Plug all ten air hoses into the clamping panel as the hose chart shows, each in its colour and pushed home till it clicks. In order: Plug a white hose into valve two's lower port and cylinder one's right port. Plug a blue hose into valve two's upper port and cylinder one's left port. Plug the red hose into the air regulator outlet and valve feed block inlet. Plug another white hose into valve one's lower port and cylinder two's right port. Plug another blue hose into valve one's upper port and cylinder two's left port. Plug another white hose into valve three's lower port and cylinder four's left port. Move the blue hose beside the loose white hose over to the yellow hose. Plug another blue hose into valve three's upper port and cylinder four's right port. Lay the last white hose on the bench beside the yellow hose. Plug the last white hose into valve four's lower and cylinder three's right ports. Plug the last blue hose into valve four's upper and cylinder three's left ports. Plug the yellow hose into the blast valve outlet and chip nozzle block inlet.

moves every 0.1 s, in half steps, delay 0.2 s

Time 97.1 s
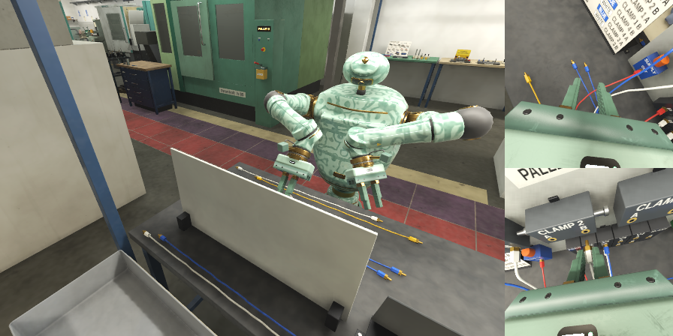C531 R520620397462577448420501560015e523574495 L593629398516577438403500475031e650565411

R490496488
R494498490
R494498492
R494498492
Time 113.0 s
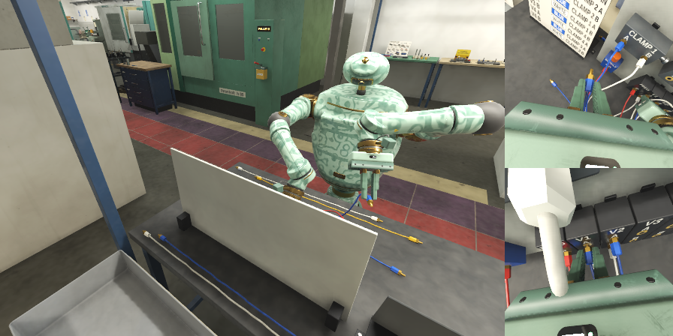C531 R516652391461577449421500561015e527593488 L581611387489577437401500517015e658562411

R482502476
hold
R488500486
R494500494
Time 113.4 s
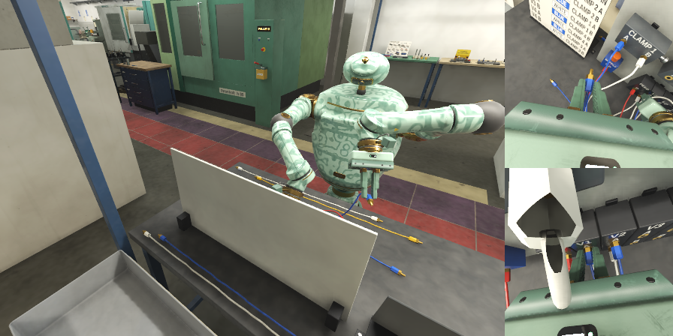C531 R516652390461577450421499561015e529595487 L581611388489576436401500517015e658562411

R502500502
R504500504
hold
hold
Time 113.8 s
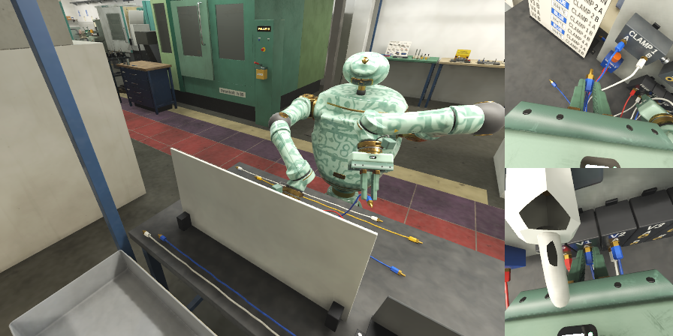C531 R516652390460576449421500561015e527593488 L580612387489577437401500517015e658562411

hold
R504500502502500498516
hold
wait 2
R502500504
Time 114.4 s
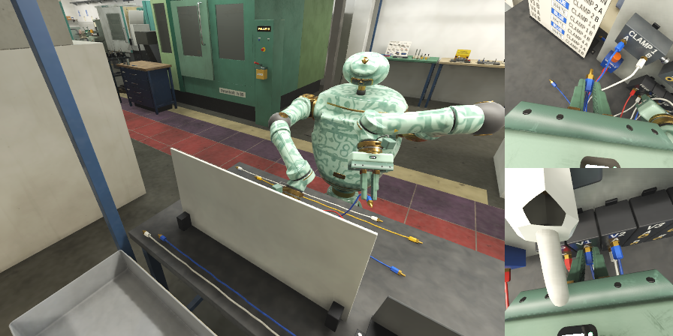C531 R516652390460576449421500561015e527594488 L580611387489577437401500517015e658562411

hold
hold
hold
R508482514
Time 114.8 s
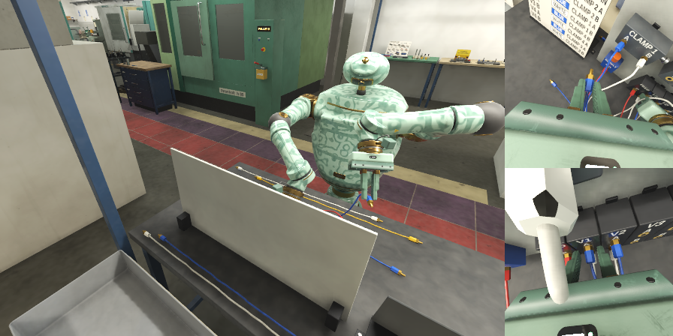C531 R516652391461577449420500561031e527593488 L580611387489577437401500517015e658562411

R520466528 L498498504
R532466552500504500500e466462528 L484496514500504500500
R543472576500508500500 L468494526500510500500
R537474592500512500500 L448494540500514500500
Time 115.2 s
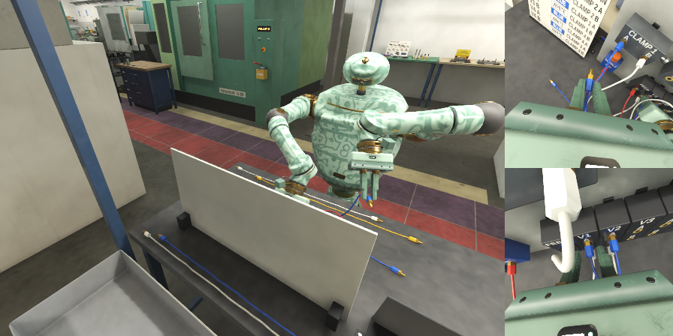C531 R520647396460576449421500562031e523588492 L579611388488577437402500518015e657561411

R523474600502514500500 L434494549498516500500
R505474602502518498500 L422494553498518500500
R489472604502522498500 L416496551500522500500
R477470602502522500500 L412506535500526500500
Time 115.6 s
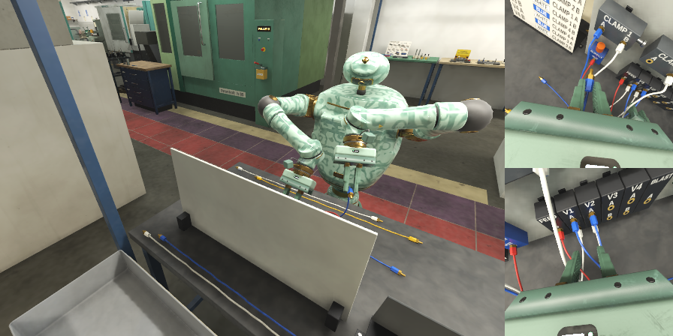C531 R526642414456576452427500568031e517579498 L568610396482576438404500528015e650560413

R471470600502522500500 L412516515500530500500e446536502
R467470598502524500500 L418528485500532502500e464548492
R467470596502524500500 L426536461500532502500e470552490
R471472588502520500500 L440532453500526502500
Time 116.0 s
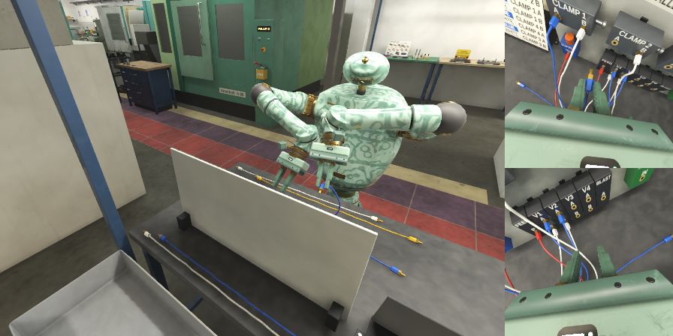C531 R520635439449576461440501580031e508568514 L546614401470577444413501548015e634566416

R473476578502518500500 L452524454500518502500
R479482562502516500500 L466512460
R484486544502512500500 L478504468
R492492524 L490500482
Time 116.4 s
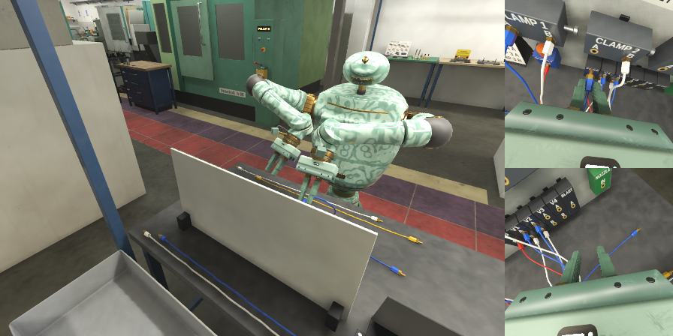C531 R514630455444577468451501587031e504563526 L535619392462577449420500560015e629574415

hold
hold
L504498498498500500500
hold
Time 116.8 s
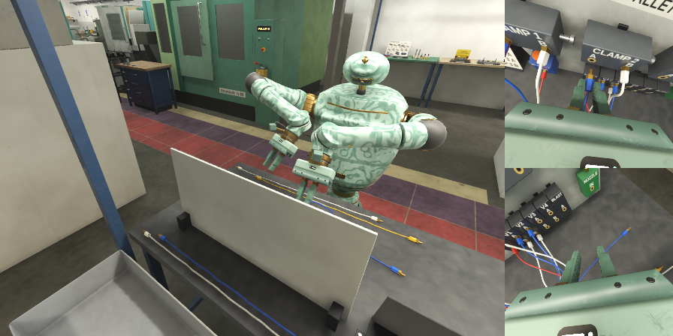C531 R513629458443577470453500588031e503562528 L533620390462577449420500560015e628575416

hold
L496496494
L494496486
L494498486
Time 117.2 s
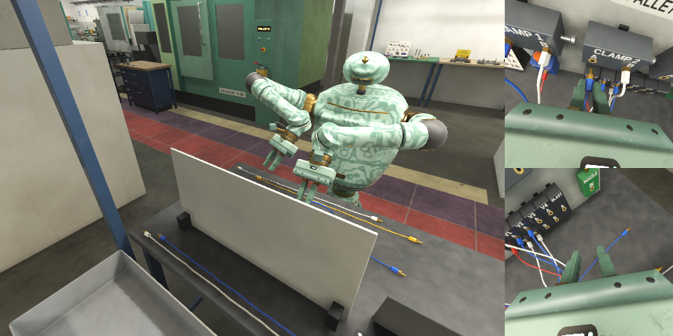C531 R513629458443577470453500588031e503562528 L534620389462577448420501560015e628575416

L494498490
L494498492
L492498492
L492498490
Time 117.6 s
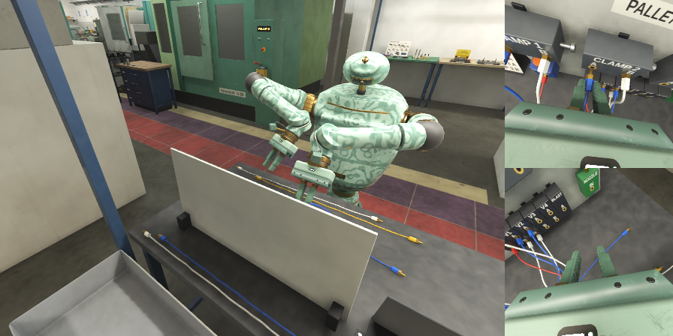C531 R513629458443577470453500588031e503562528 L532619386462577448420501560015e626576417

L492498490
L494498490
hold
hold
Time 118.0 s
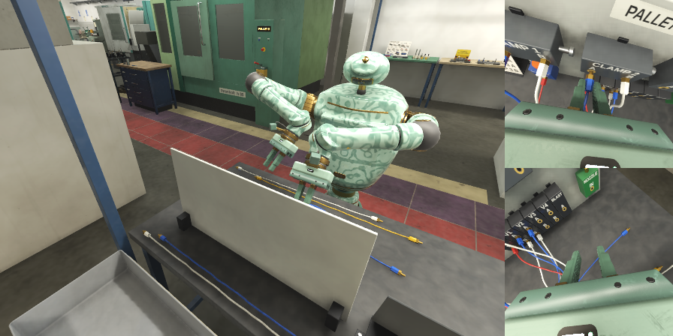C531 R514629458443577470453500588031e504562528 L530619385462577449420501560015e624577418

hold
L492498490
L488498484
L484498478
L482498476
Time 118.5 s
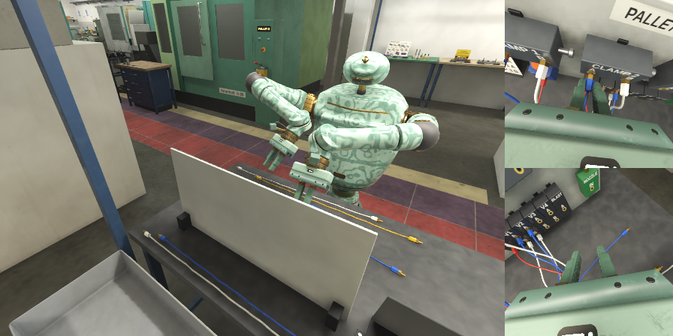C531 R514629458443577470453500588031e503562528 L530619385462577449420501560015e624577418

L486500480
L490498484
L496500492
L502500502
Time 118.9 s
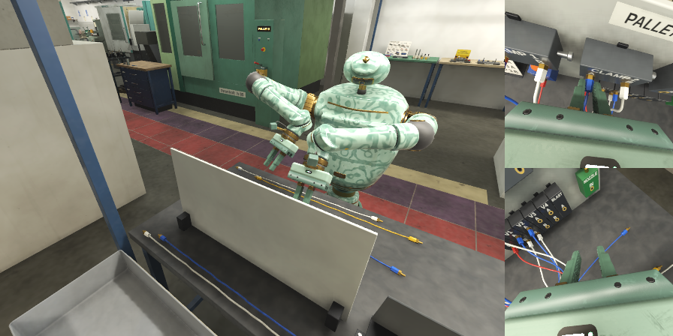C531 R514628458443576470453500588031e504562528 L529619383463578450420501560015e622578419

L502498504
L502498504
hold
hold
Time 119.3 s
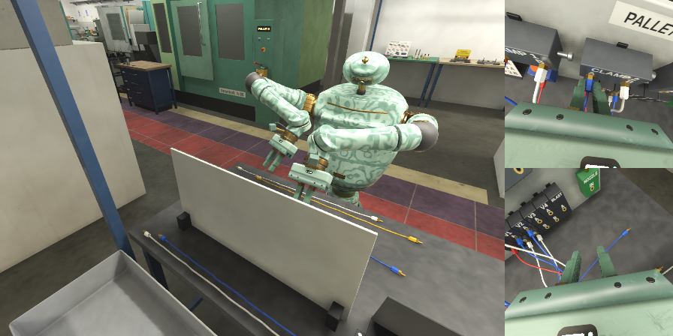C531 R513629458443577470453500588031e503562528 L529619383462577448420501560015e623577418

L502498504500500500516
hold
hold
hold
hold
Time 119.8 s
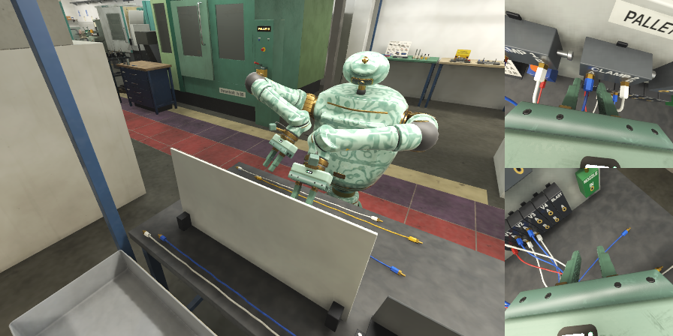C531 R513629458443577470453500588031e503562528 L530619384462577448420501560031e624577418

hold
R498502514500506500500 L510482514
R496506528500512500500 L522466530
R494508538500518500500 L544466552500494500500
R492510544500522500500 L563474567502488500500
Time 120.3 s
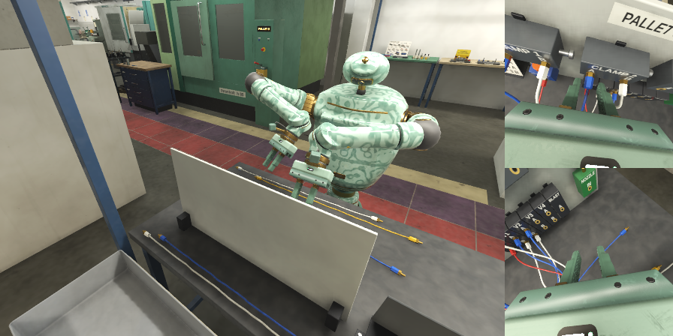C531 R513630461442577472457500590031e503562529 L532616387462576448420501560031e626574417

R490512548500524500500e494506508 L577480571502482500500e546460494
R492514550500524500500e494508508 L583486569500474500500e538460500
R492514550500526500500 L585490565500466500500e528458508
R490512550502526500500 L587492559502462498500e520458514
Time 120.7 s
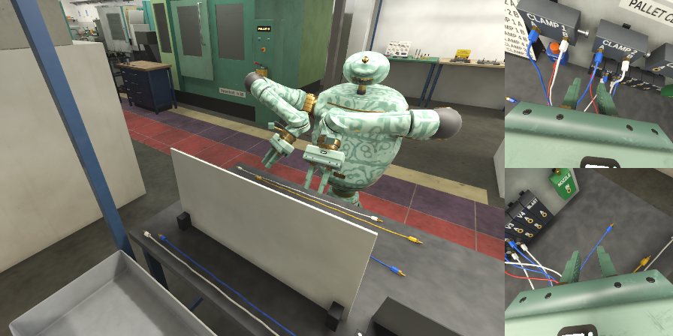C531 R511633471438577482473501596031e502562531 L547611401468576443413500549031e636565416

R490512550502524500500 L588500547502460498500e516466512
R490514548500524502500 L588510535502460498500
R490514548500524502500 L590518527502460498500
R490514550502526500500 L594526521502458498500
